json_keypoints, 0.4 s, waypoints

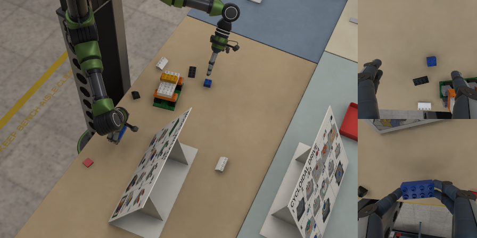R 203 -249 68, -16 12 -98, 19 -97 -15, 57, tips 0 -36 144, 12 38 147, -12 38 147. L 331 265 113, 0 0 -100, 9 -100 0, 126, tips 0 79 144, 12 -78 144, -12 -79 144. Base. Camera 941 -926 1536, -32 48 -82, 81 58 2
{"right": {"points": [222.2, -263.1, 185.6, 196.0, -211.5, 73.7, 210.4, -286.1, 62.3], "thumb": [0.0, -36.3, 144.2], "index": [11.5, 37.6, 146.6], "middle": [-11.5, 37.6, 146.5]}, "left": {"points": [331.2, 264.5, 232.8, 337.7, 192.1, 112.6, 324.2, 337.6, 113.0], "thumb": [0.0, 79.0, 143.5], "index": [11.5, -78.5, 144.2], "middle": [-11.5, -78.5, 144.2]}, "base": [0.0, 0.0, 0.000]}

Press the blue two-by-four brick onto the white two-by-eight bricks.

{"right": {"points": [222.7, -204.8, 193.0, 192.8, -181.9, 74.9, 247.7, -211.2, 71.7], "thumb": [0.0, -1.8, 132.4], "index": [11.5, 8.6, 139.6], "middle": [-11.5, 8.6, 139.5]}, "left": {"points": [330.9, 264.4, 232.9, 337.5, 192.1, 112.6, 323.9, 337.5, 113.1], "thumb": [0.0, 79.5, 143.1], "index": [11.5, -78.8, 144.3], "middle": [-11.5, -78.9, 144.4]}, "base": [-0.2, -0.1, 0.000]}
